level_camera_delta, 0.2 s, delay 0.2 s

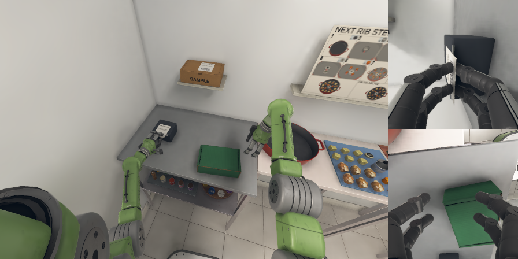R 282 609 463, -17 98 7, -35 1 -94, 65, tips 18 -41 147, 18 40 147, -18 40 147, -18 -40 147. L -211 676 599, 30 20 93, -6 98 -19, 0, tips 18 5 146, 18 -6 147, -18 -6 146, -18 5 146. Base. Camera 752, 0 72 69, 100 0 0

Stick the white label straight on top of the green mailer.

R500500500500500500501t500500500i500500500m500500500r500500500 L500489498498500501500t500491496i500517492m500516492r500487493 B500500500
